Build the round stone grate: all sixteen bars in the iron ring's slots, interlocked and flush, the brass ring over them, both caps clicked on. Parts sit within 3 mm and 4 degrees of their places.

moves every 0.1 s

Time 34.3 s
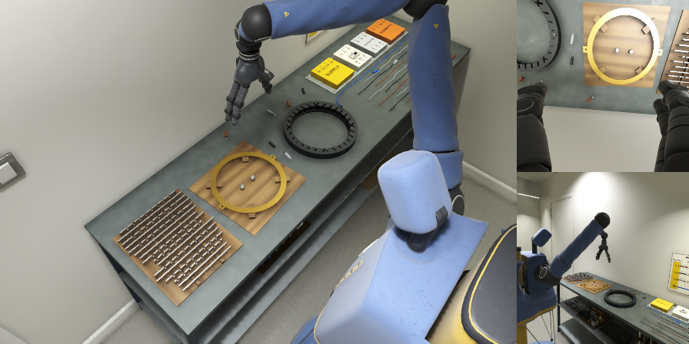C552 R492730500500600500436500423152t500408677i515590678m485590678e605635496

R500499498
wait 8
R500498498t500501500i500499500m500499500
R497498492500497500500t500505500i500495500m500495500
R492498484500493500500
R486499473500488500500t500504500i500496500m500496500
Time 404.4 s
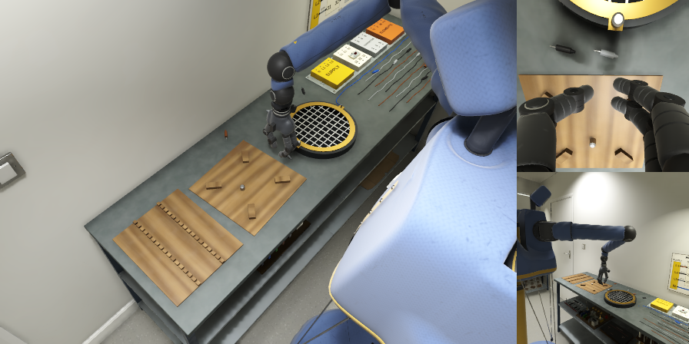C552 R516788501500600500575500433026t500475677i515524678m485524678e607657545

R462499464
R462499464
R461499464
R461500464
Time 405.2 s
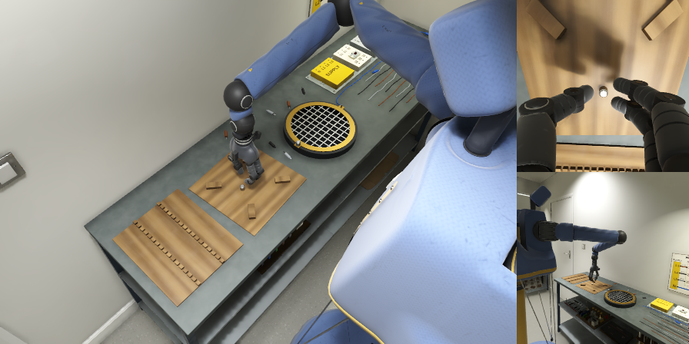C552 R486794473500600500575499433026t500475677i515524678m485524678e567665534

R487519486
R494513494
hold
hold
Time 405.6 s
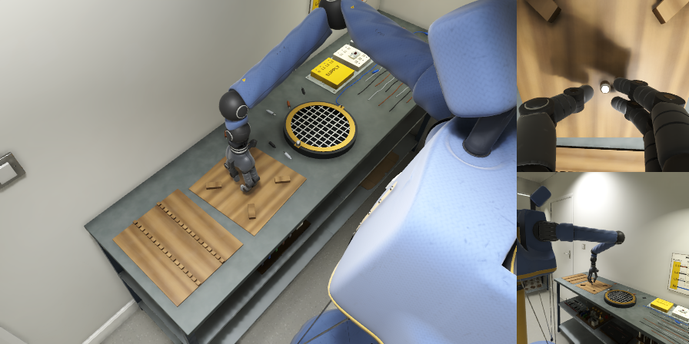C552 R483799471500600500575500433026t500475677i515524678m485524678e560666531

R500498499
hold
R499501498
R500505498
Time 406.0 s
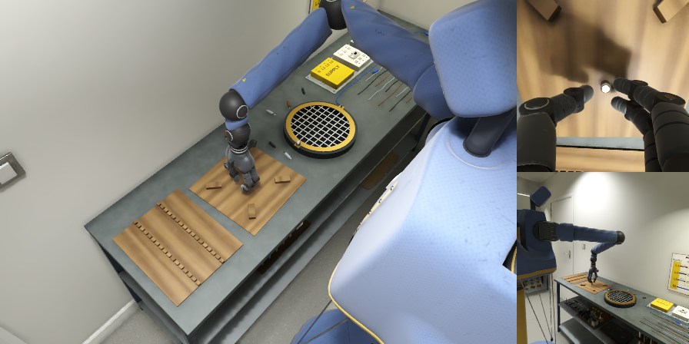C552 R483800471500600500575500433026t500475677i515524678m485524678e560666531

R500507499
R500508499
R500508499
R501507499
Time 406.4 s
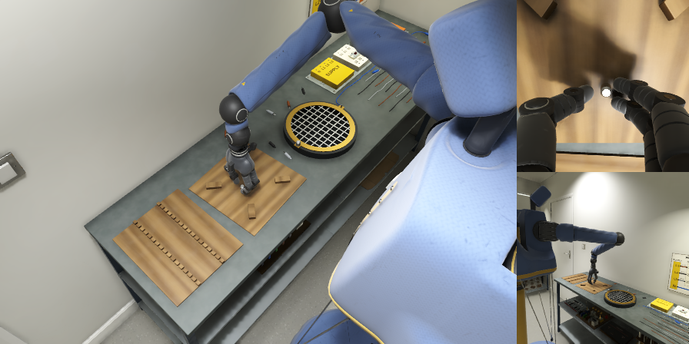C552 R483803471500600500575500433026t500475677i515524678m485524678e560668530

R501505499
R500503498
R500502498
hold
hold
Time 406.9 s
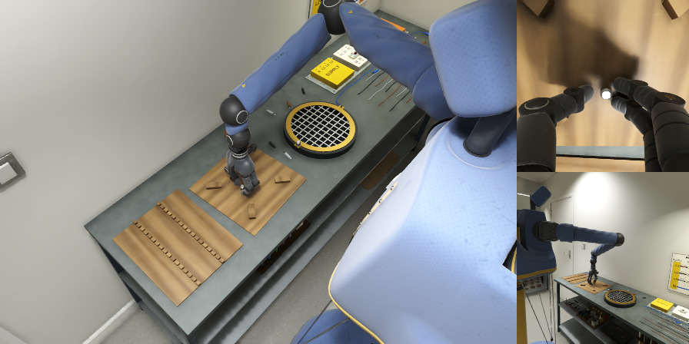C552 R483805471500600500575500433026t500475677i515524678m485524678e560670530

Rt500505500i500495500m500495500
hold
Ri500495500m500495500
Rt500505500i500495500m500494500
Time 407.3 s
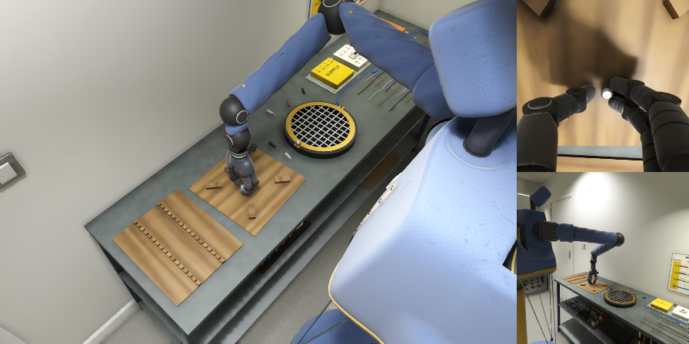C552 R483805471499600500575501433018t500479677i515519678m485519678e560670530

Rt500505500i500495500m500495500
Rt500505500i500495500m500495500
Rt500506500i500494500m500494500
Rt500506500i500494500m500494500
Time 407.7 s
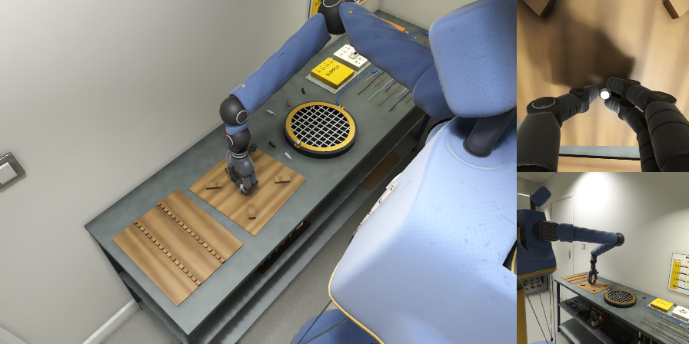C552 R483805471499600500575501433008t500483677i515514679m485513679e560670530

R501501499500500499500t500501500i500494500m500494500
Rt500504498i500497498m500498498
Rt500508496i500495497m500495497
Rt500513494i500493496m500493496
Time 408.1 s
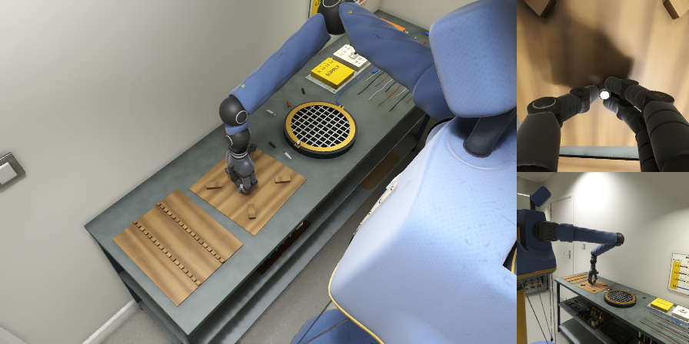C552 R483805471500600500575500433006t500484677i515512678m485512678e559670530

Rm500492497
Ri500493497
Rm500492497
Ri500493497
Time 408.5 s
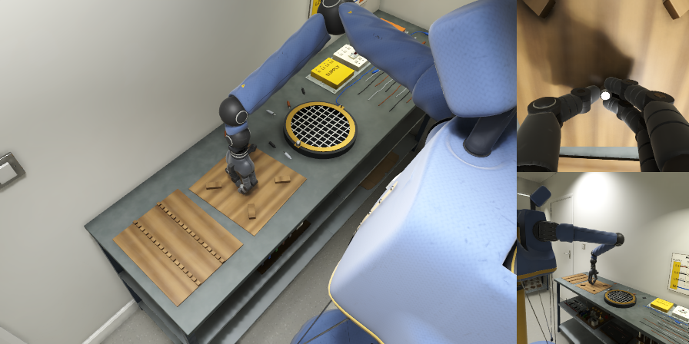C552 R483805471500600500575500433003t500485676i515511677m485511678e559670530

R501499498
R501497498
R501491499
R502483500
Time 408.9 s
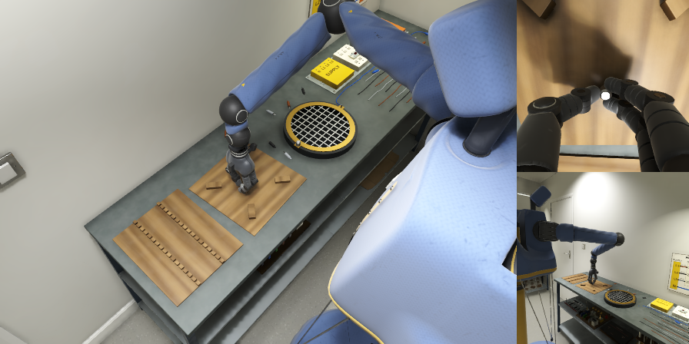C552 R483803471500600500575500433003t500485676i515511677m485511678e560669530

R508474506
R517468515
R528469525e537476517
R536475532
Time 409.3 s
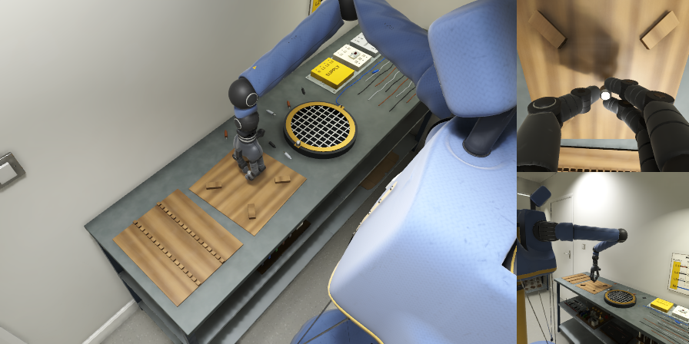C552 R492791479500600500575501433003t500486676i515511677m485511678e569661535

R540483535
R541491536
R541495537e554495514
R541498538e554495512
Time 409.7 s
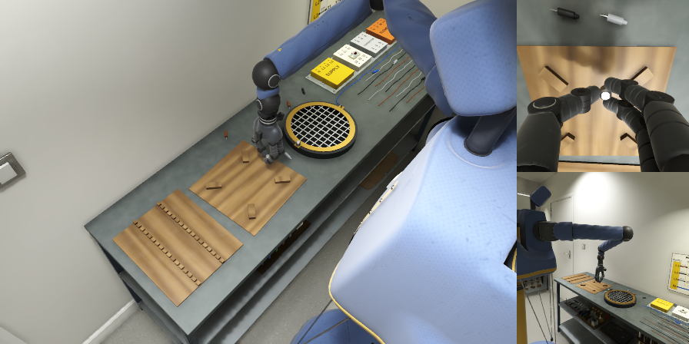C552 R509788495500600500575500433003t500486676i515511677m485511678e592657542

R541498538e555496509
R542499537e556498507
R542500537e556500505
R541496538e556499503
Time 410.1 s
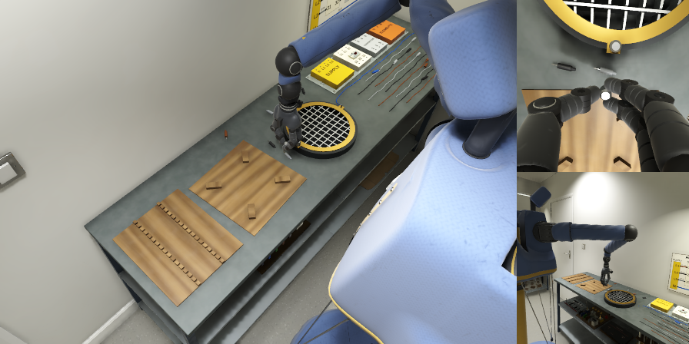C552 R526788512500600500575500433003t500486676i515511677m485511678e615655545

R540497538e554498500
R542501537e551503498
R541499537e552502496
R541496538e550499495
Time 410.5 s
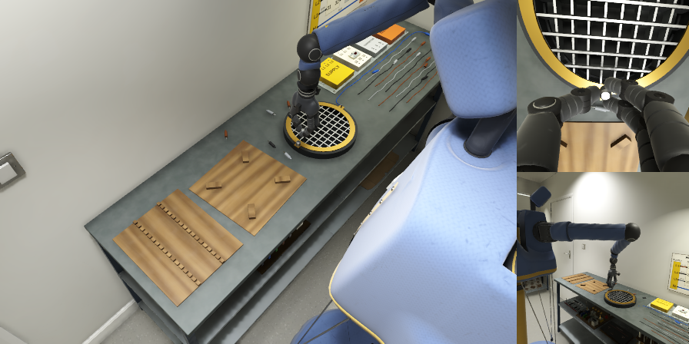C552 R544788528500600500575500433003t500486676i515511677m485511678e637654545

R542500537e549502493
R541497538e546501492
R541500537e544504491
R541497538e541501490
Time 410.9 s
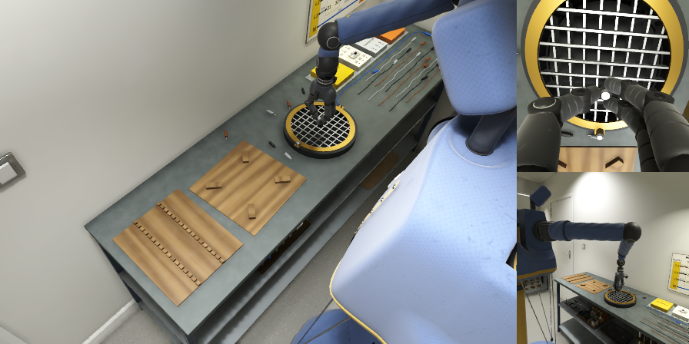C552 R561788545500600500575500433003t500486676i515511677m485511678e657655541

R542500537e539504489
R541499538e536504488
R540501537e532504490
R538502536e527505490
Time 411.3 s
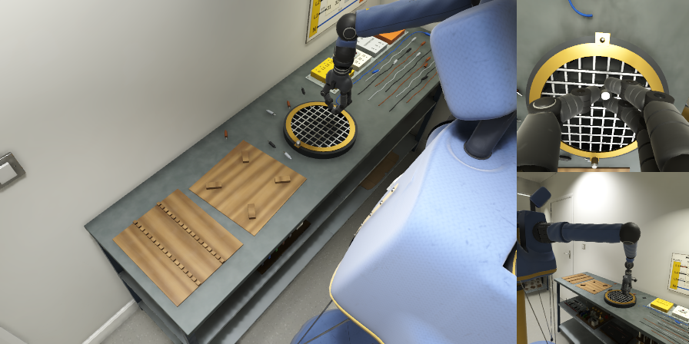C552 R579788561500600500575500433003t500486676i515511677m485511678e673657536

R533505530e519502494
R523510520e511506496
R512507510501500500500e504501499
R504504503
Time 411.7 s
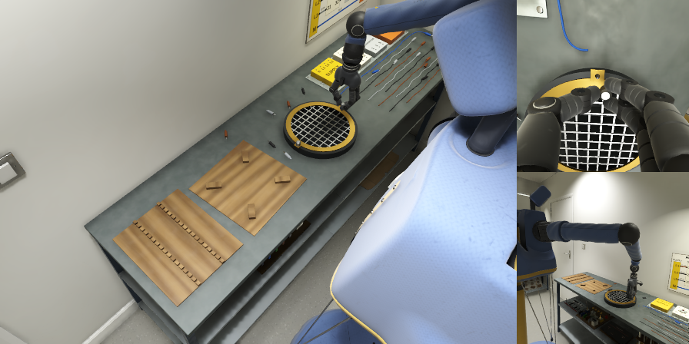C552 R587792569500600500575500433003t500486676i515511677m485511678e678658534

R501498500
hold
hold
R500498504
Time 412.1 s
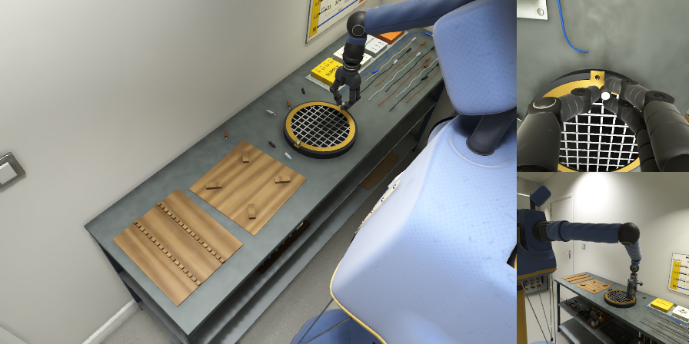C552 R587792569500600500575500433003t500486676i515511677m485511678e679658534

R500499509
R500499511
R500500509
R500500505
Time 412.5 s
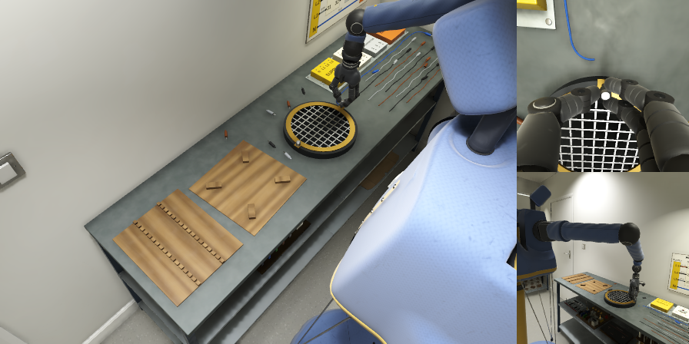C552 R587793574500600500575500433003t500486676i515511677m485511678e677658535

R501501501
R500502499
R500503498
R500504498e499508501
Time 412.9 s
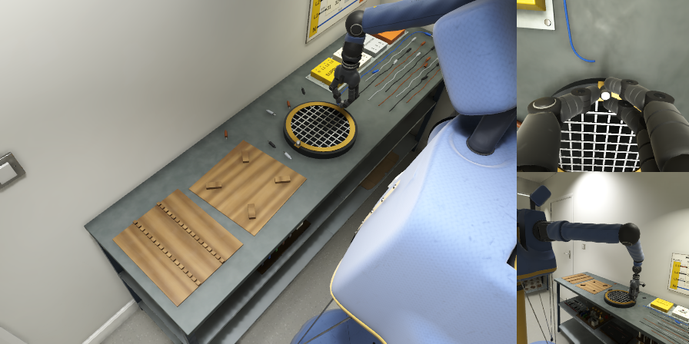C552 R587794574500600500575500433003t500486676i515511677m485511678e676658535

R500504499e500509500
R500504499
R500502499
R500501499
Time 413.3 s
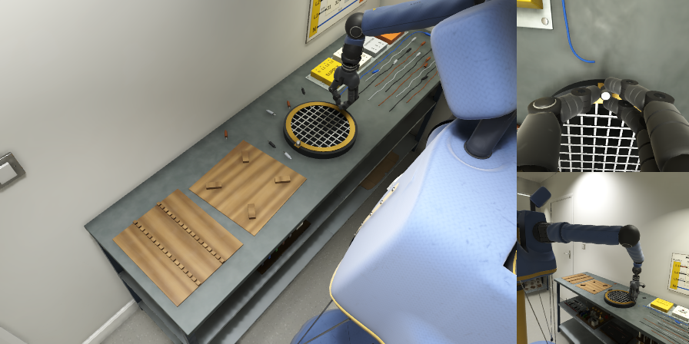C552 R587796574500600500575500433003t500486676i515511677m485511678e676660535

hold
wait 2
Rt500509497i500494498m500493497
Rt500503499i500499499m500499499
Rt500497500i500505500m500505500
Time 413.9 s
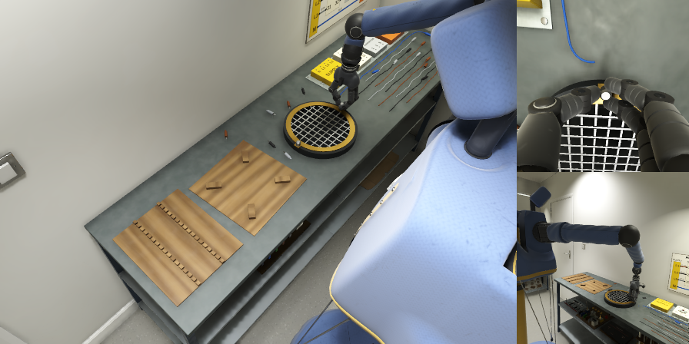C552 R587797574500600500575500433003t500486676i515511677m485512678e676660535

Rt500495501i500507501m500506501
Rt500495501i500507501m500506501
Rt500496501i500505501m500505500
R500496498t500499500i500502500m500502500
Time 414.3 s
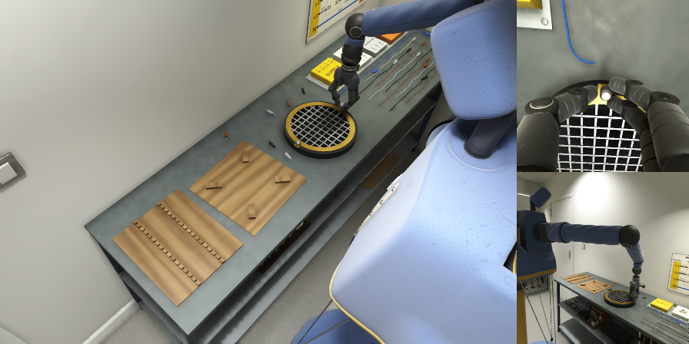C552 R587797574500600500575500433015t500481677i515518678m485518678e676660535

R500493498
R500489498i500499500
R501487497m500499500
R504488495
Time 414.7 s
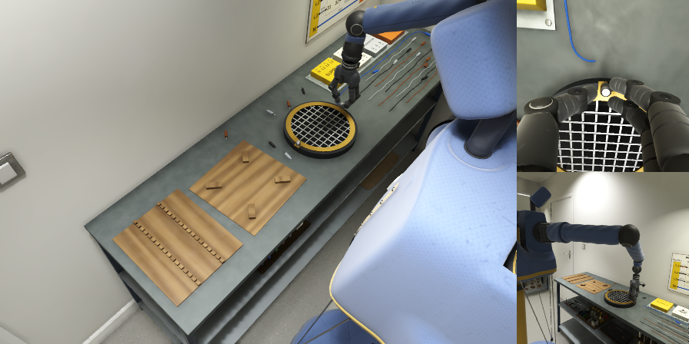C552 R587794574500600501575501433016t500481677i515519678m485519678e678660534

R507491493
R509494491
R509497490
R507501492
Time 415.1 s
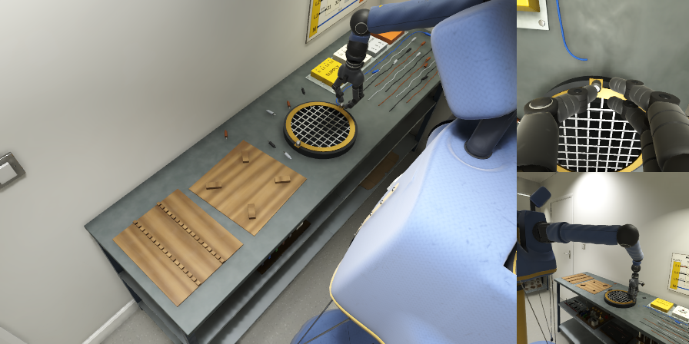C552 R590791572500600501575500433015t500481677i515518678m485518678e682660532

R504505496
R501508498
R501510498
R502510498
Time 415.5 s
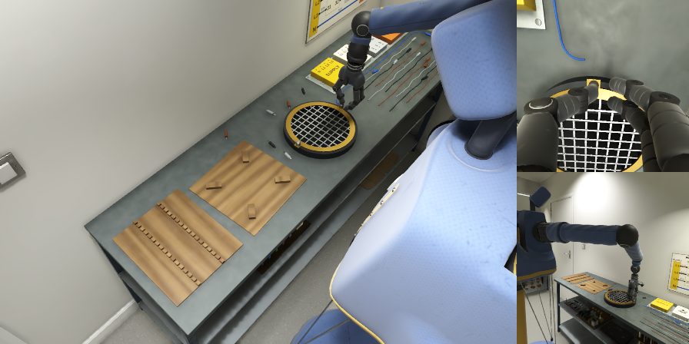C552 R591793571499600501575502433013t500483675i515518678m485518678e683661532

Rt500497502
R503507497
R503502497t500496503
R502498498t500496503
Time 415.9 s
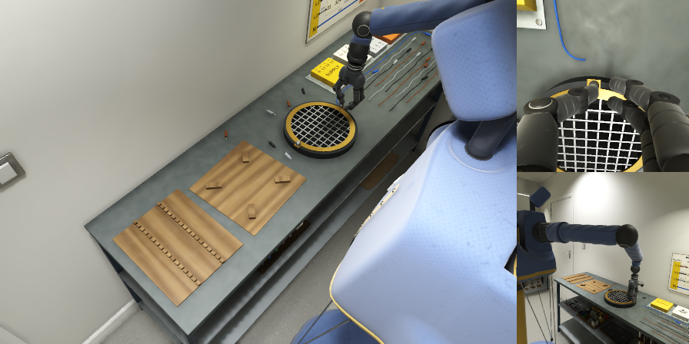C552 R591793571499600502575502433014t500482675i515518678m485518678e683661532

R499496501t500496503
R495496504
R491497506
R491501506t500501499
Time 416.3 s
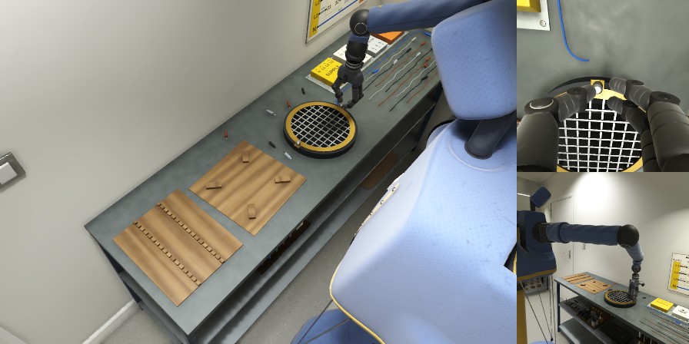C552 R589792573500600500575501433017t500478678i515518678m485518678e681661533

R493505504
R496508502t500502499e490498505
R499508500t500501499
R499506499
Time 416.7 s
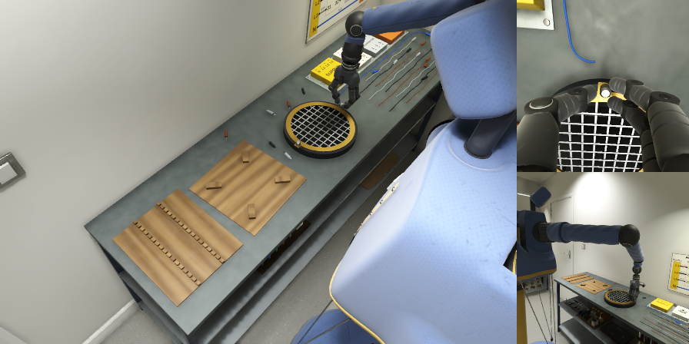C552 R587795574500600500575500433015t500480677i515518678m485518678e676660535

R501505498
hold
R500499499
hold
hold
